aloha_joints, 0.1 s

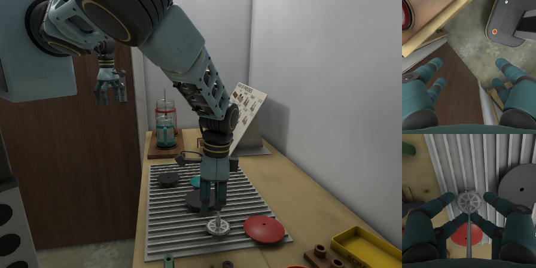R joints 63 107 -105 118 -99 53 149, 238 -461 845, -5 6 -100, 73 68 0, 43, tips 19 -29 131, 19 30 131, -19 8 129, -19 -8 128. L joints 83 62 -88 126 -95 89 -101, 383 203 999, 0 0 -100, -97 -26 0, 80, tips 19 48 131, 19 -48 131, -19 -48 131, -19 48 131. Torso joints 759. Base. Camera -177 -793 1201, 71 62 -32, 66 -76 -1
[1.454, 1.077, -1.538, 2.199, -1.660, 1.549, -1.755, 0.71, 0.019, 0.048, 0.131, 0.019, -0.048, 0.131, -0.019, -0.048, 0.131, -0.019, 0.048, 0.131, 1.102, 1.862, -1.838, 2.053, -1.730, 0.917, 2.596, 0.38, 0.019, -0.029, 0.131, 0.019, 0.030, 0.131, -0.019, 0.008, 0.129, -0.019, -0.008, 0.128, 0.759, 0.000, 0.000, 0.000]

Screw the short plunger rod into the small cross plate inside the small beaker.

[1.454, 1.075, -1.538, 2.198, -1.660, 1.549, -1.755, 0.72, 0.019, 0.048, 0.131, 0.019, -0.048, 0.131, -0.019, -0.048, 0.131, -0.019, 0.048, 0.131, 1.098, 1.858, -1.839, 2.051, -1.723, 0.897, 2.836, 0.39, 0.019, -0.029, 0.131, 0.019, 0.029, 0.131, -0.019, -0.005, 0.122, -0.019, 0.005, 0.121, 0.759, 0.000, 0.000, 0.000]
